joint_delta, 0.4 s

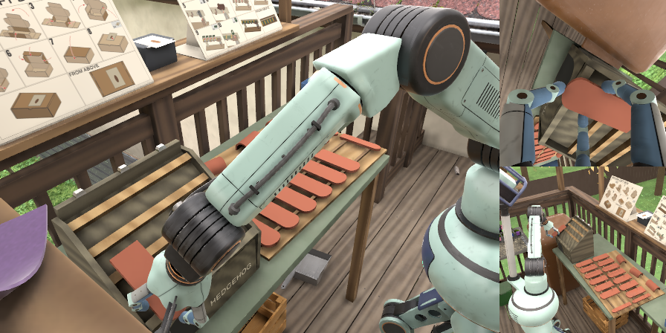R joints -52 42 76 -41 53 90, 472 444 191, 45 -12 -88, 86 -22 47, 62, tips 0 -37 145, 35 20 146, -34 20 146. Torso joints 275. Base. Camera 166 743 728, 36 -74 -57, -91 -40 -4

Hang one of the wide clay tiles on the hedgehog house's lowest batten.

R499508496494493507485t500512497i478492493m521491493 B500500500
